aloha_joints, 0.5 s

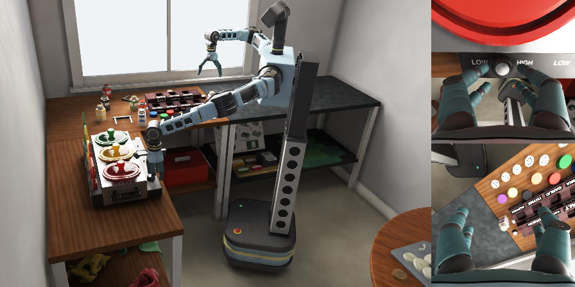R joints 109 69 -100 116 -80 94 -133, 418 -280 279, -1 0 -100, 100 -1 -1, 112, tips 19 -65 131, 19 64 131, -19 64 131, -19 -64 131. L joints 81 55 -111 47 -74 66 -70, 521 520 66, 0 0 -100, 50 -87 1, 45, tips 18 31 131, 19 -31 131, -19 -30 131, -19 30 131. Torso joints 752. Base. Camera 114 1837 1013, 10 -86 -49, -99 -15 6
[1.420, 0.958, -1.937, 0.827, -1.284, 1.150, -1.223, 0.41, 0.018, 0.031, 0.131, 0.019, -0.031, 0.131, -0.019, -0.030, 0.131, -0.019, 0.030, 0.131, 1.904, 1.209, -1.751, 2.031, -1.404, 1.640, -2.317, 1.00, 0.019, -0.065, 0.131, 0.019, 0.064, 0.131, -0.019, 0.064, 0.131, -0.019, -0.064, 0.131, 0.752, 0.000, 0.000, 0.000]

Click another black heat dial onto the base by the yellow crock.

[1.500, 1.013, -1.941, 0.919, -1.325, 1.204, -1.179, 0.41, 0.018, 0.032, 0.131, 0.019, -0.031, 0.131, -0.019, -0.029, 0.131, -0.019, 0.030, 0.131, 1.900, 1.266, -1.751, 1.979, -1.424, 1.659, -2.371, 0.78, 0.019, -0.050, 0.131, 0.019, 0.049, 0.131, -0.019, 0.051, 0.131, -0.019, -0.049, 0.131, 0.752, 0.000, 0.000, 0.000]
